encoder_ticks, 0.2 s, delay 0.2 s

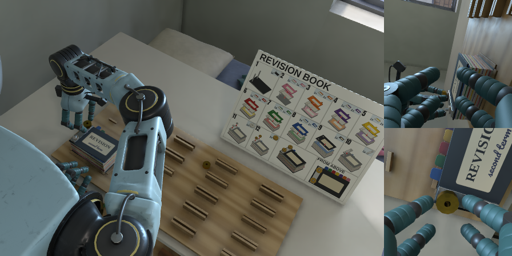R joints 90 -19 -104 60 97 -78 -116, 412 162 88, -1 0 -100, -97 -24 1, 29, tips 18 -23 131, 19 23 131, -19 22 131, -19 -22 131. L joints 10 32 -104 127 -82 -98 97, 266 45 105, 99 -7 -10, -11 -17 -98, 17, tips 19 17 131, 19 -16 131, -19 -16 131, -19 16 131. Torso joints 671. Base. Camera -67 -373 897, 60 24 -77, 47 -88 9
3069,1837,861,2730,3154,1164,726,29,18,-23,131,19,23,131,-19,22,131,-19,-22,131,2165,2412,867,3493,1113,928,3155,17,19,17,131,19,-16,131,-19,-16,131,-19,16,131,671,0,0,2048

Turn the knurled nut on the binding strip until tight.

3069,1836,862,2728,3155,1163,726,5,18,-14,131,19,15,131,-19,14,131,-19,-14,131,2165,2411,867,3493,1112,928,3155,17,19,17,131,19,-16,131,-19,-16,131,-19,16,131,671,0,0,2048
